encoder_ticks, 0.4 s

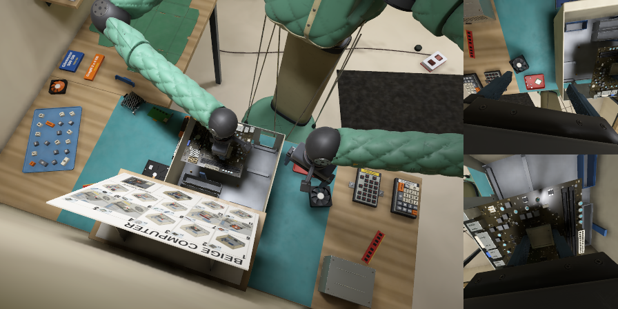R joints 70 28 -93 113 68 -85 -23, 611 36 176, 0 0 -100, 94 34 0, 46. L joints 108 65 -122 132 84 -73 66, 566 306 307, 0 0 -100, 0 -100 0, 110. Torso joints 911. Base. Camera 900 298 1138, -28 -23 -93, -60 80 -1
2849,2365,984,3336,2825,1080,1788,46,3271,2786,659,3545,3008,1217,2794,110,911,0,0,2048

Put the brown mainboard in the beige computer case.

2805,2353,958,3290,2778,1114,1773,36,3271,2787,659,3545,3007,1217,2794,110,912,0,0,2049
